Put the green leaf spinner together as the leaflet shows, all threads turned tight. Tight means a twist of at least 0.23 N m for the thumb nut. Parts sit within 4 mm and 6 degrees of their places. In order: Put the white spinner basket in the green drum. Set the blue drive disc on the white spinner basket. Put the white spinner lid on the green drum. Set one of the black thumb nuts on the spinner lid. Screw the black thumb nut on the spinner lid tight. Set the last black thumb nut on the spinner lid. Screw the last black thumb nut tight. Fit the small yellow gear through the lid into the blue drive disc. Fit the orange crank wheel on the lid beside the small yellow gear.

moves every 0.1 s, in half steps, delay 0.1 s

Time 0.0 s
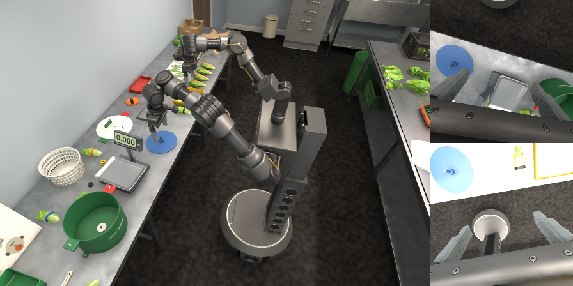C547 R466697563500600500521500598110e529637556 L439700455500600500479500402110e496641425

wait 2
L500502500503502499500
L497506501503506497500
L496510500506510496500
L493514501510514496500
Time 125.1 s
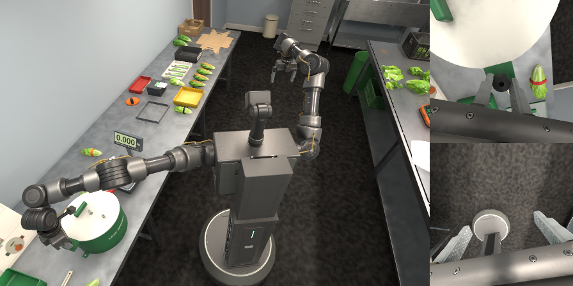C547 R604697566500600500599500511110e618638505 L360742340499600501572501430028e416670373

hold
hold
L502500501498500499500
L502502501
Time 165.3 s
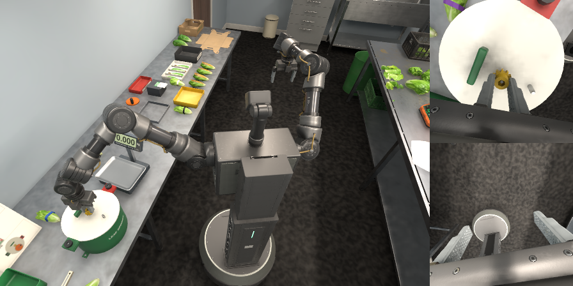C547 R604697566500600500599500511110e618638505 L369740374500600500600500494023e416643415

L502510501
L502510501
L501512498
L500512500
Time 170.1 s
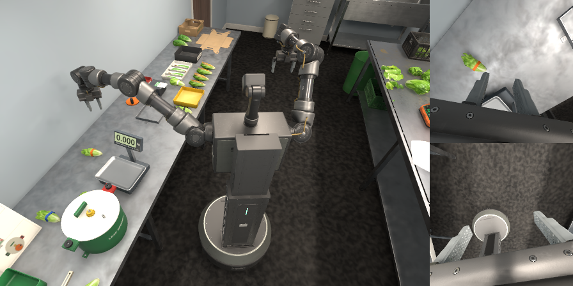C547 R610697597500600500600500505110e620638532 L336718523500600500594500533043e407655490

B569499484
B568499483
B567499483
L502498496 B566499484
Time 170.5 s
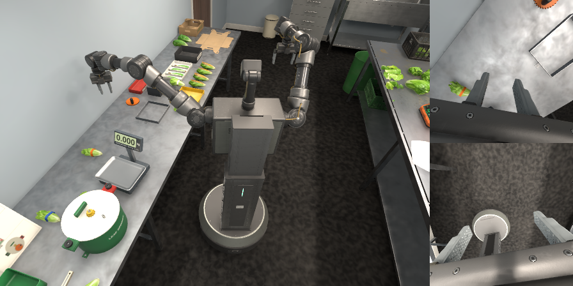C547 R617697625500600500600500500110e623638558 L339718564500600500596500529043e409655527

B563499485
B559499486
B555499487
B547500490
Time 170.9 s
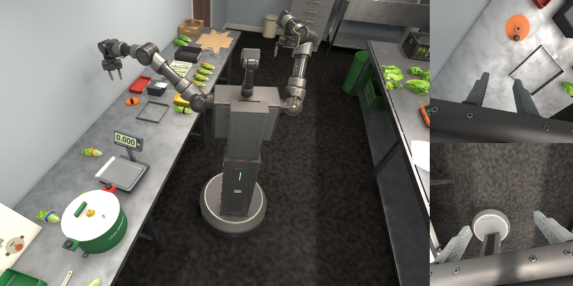C547 R624697648500600500600500495110e627638582 L343718601500600500597500524043e412655562

B540500491
B532500492
B523500493
B515500496
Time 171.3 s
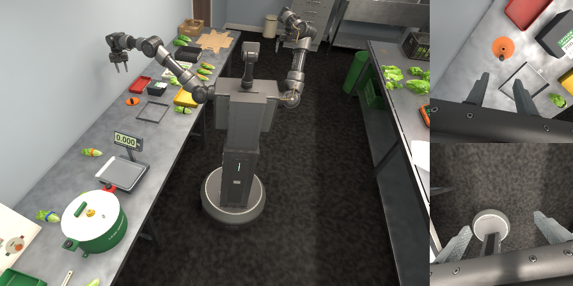C547 R628697663500600500600500493110e630638598 L347718623500600500598500522043e414655583

hold
hold
hold
hold
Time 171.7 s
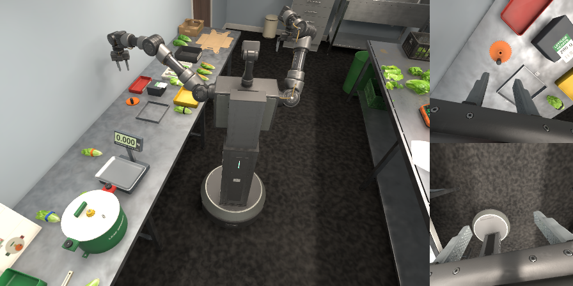C547 R629697664500600500600500492110e631638601 L347718626500600500598500521043e415655588

hold
hold
hold
hold
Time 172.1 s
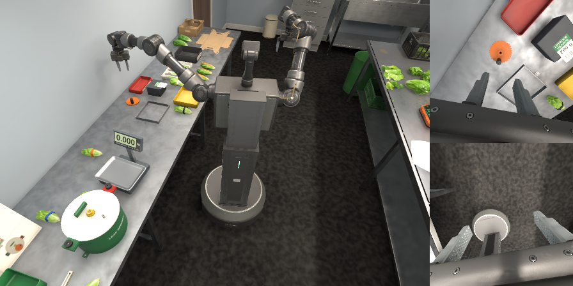C547 R629697665500600500600500492110e631638601 L347718626500600500598500521043e415655588

L501530498
L501564498
L501590498
L498600499500498500500
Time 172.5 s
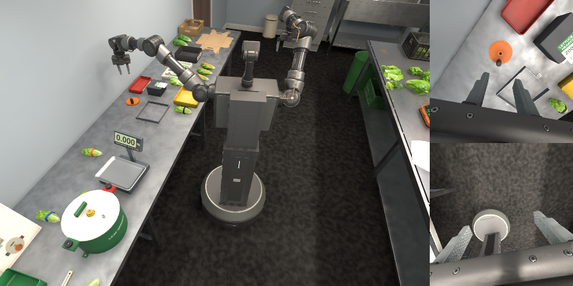C547 R629697664500600500600500492110e631638601 L348727625500600500598500521043e414656589

L498606499
L499604497
L501602498502498501500
L500596500
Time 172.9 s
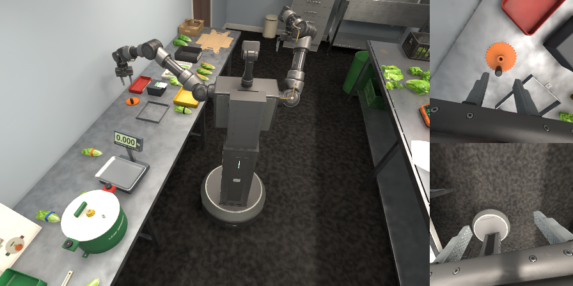C547 R629697664500600500600500492110e631638601 L347749625500600500598500522043e411663592

L500576500500498500500
L500554500
L500528500
L501508498
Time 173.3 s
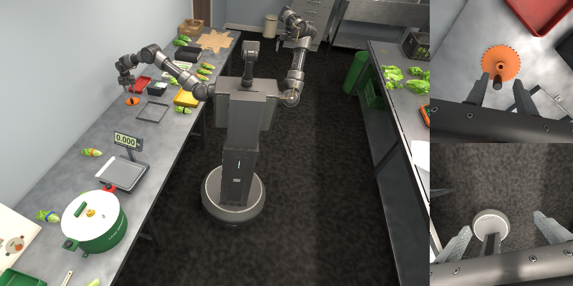C547 R629697665500600500600500492110e631638601 L347764625501600500597499523043e408671595

hold
hold
hold
hold
L500528500
